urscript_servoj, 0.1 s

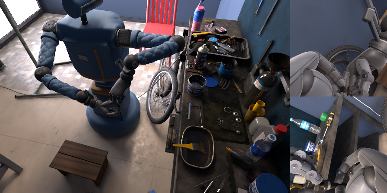R joints 82 -5 -90 71 -86 10 -92, 506 312 87, -42 91 3, 81 39 -44, 0, tips 16 37 107, 24 52 109, 6 45 63, -14 43 56. L joints 147 76 -123 124 89 -59 26, 505 306 144, 0 -1 -100, -92 40 0, 8, tips 17 -33 123, 25 -60 125, 6 -55 124, -13 -42 57. Torso joints 215. Camera 1057 563 876, -63 -13 -76, -20 98 0
servoj([1.4327, -0.0939, -1.5624, 1.2382, -1.5063, 0.1776, -1.6069]) # right
rq_move(255) # right
set_thumb([0.016, 0.037, 0.107]) # right
set_index([0.024, 0.052, 0.109]) # right
set_middle([0.006, 0.045, 0.063]) # right
set_ring([-0.014, 0.043, 0.056]) # right
servoj([2.5604, 1.3219, -2.1426, 2.1687, 1.5583, -1.0256, 0.4566]) # left
rq_move(233) # left
set_thumb([0.017, -0.033, 0.123]) # left
set_index([0.025, -0.060, 0.125]) # left
set_middle([0.006, -0.055, 0.124]) # left
set_ring([-0.013, -0.042, 0.057]) # left
set_torso([0.215])

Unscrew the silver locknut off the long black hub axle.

servoj([1.4244, -0.0967, -1.5555, 1.2310, -1.4949, 0.1844, -1.6267]) # right
set_thumb([0.023, 0.051, 0.102]) # right
set_index([0.023, 0.033, 0.090]) # right
set_ring([-0.013, 0.043, 0.056]) # right
servoj([2.4751, 1.2785, -2.0407, 2.2549, 1.3335, -1.1919, 0.9445]) # left
rq_move(240) # left
set_thumb([0.018, -0.034, 0.123]) # left
set_index([0.025, -0.057, 0.124]) # left
set_middle([0.006, -0.056, 0.125]) # left
set_ring([-0.013, -0.041, 0.061]) # left
set_torso([0.216])
